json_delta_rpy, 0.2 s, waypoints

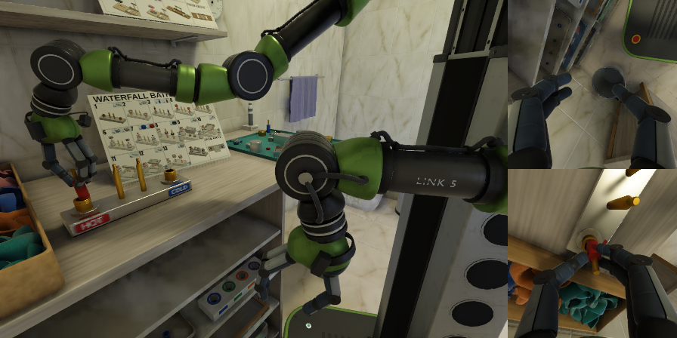R 678 134 110, -9 -2 -100, -99 -9 9, 10, tips 0 -14 145, 12 14 146, -12 13 146. L 210 221 -28, 37 -1 -93, -93 0 -38, 60, tips 0 39 145, 12 -38 146, -12 -38 146. Base. Camera 190 518 314, 21 -91 -36, -98 -22 -2

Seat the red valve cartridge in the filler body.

{"right": {"position": {"x": -0.9, "y": 3.9, "z": 0.0}, "rotation": {"roll": 0.4, "pitch": 0.1, "yaw": 0.0}, "grip": 0.00, "thumb": {"thumb_x": 0.0, "thumb_y": 14.2, "thumb_z": -5.4}, "index": {"index_x": 0.0, "index_y": -10.0, "index_z": -3.8}, "middle": {"middle_x": 0.0, "middle_y": -12.1, "middle_z": -4.6}}, "left": {"position": {"x": 0.0, "y": 0.2, "z": 0.0}, "rotation": {"roll": 0.1, "pitch": 0.0, "yaw": 0.0}, "grip": 0.48, "thumb": {"thumb_x": 0.0, "thumb_y": 0.4, "thumb_z": -0.1}, "index": {"index_x": 0.0, "index_y": -0.8, "index_z": 0.0}, "middle": {"middle_x": 0.0, "middle_y": -0.8, "middle_z": 0.0}}, "base": {"forward": -0.1, "left": -0.4, "turn_left": 0.0}}
